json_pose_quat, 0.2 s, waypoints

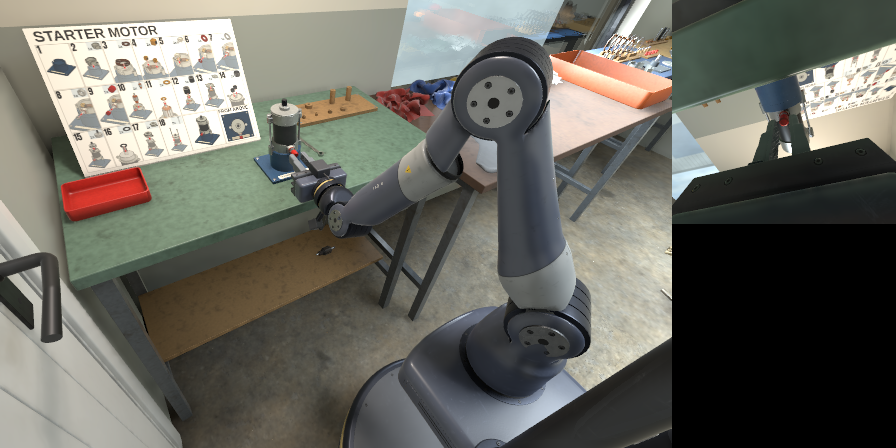R 600 176 916, 100 0 1, 0 100 1, 18. Base. Camera 2 481 1353, 59 -43 -69, -51 -85 9
{"arm": {"position": [0.600, 0.176, 0.916], "rotation": [0.709, 0.003, 0.705, 0.000], "gripper": 0.018}, "base": [0.000, 0.000, 0.000]}

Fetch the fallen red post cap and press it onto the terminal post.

{"arm": {"rotation": [0.709, 0.004, 0.705, 0.001], "gripper": 0.000}}
